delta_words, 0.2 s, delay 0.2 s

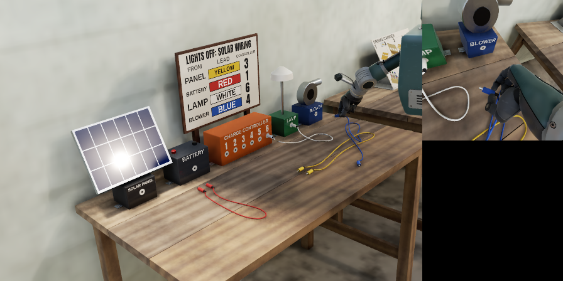R 504 696 1884, -35 93 -10, 8 14 99, 1, tips 18 35 106, 19 56 108, 7 45 63, -10 43 56, -22 42 51. Base. Camera 770, -3 37 93, 100 8 0

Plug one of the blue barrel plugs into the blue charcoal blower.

R left 6 down 18 away 53 tipnear 1 cw 26 close 1t501509496i502492496m500500500r500500500l500500500 B500500500
